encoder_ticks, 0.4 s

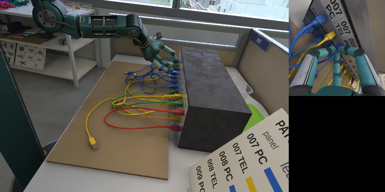R joints 30 -3 95 31 -59 48, 485 -207 116, 59 -55 -59, -37 -84 40, 6, tips 0 -13 152, 11 7 150, -7 4 152. Torso joints 762. Base. Camera -40 -687 442, 52 64 -57, 81 -59 7
2390,2017,3130,2404,1372,2594,6,0,-13,152,11,7,150,-7,4,152,762,0,0,2048

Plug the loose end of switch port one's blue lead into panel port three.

2388,2013,3134,2403,1379,2596,0,0,-1,145,-3,-2,142,9,-5,141,762,0,0,2048
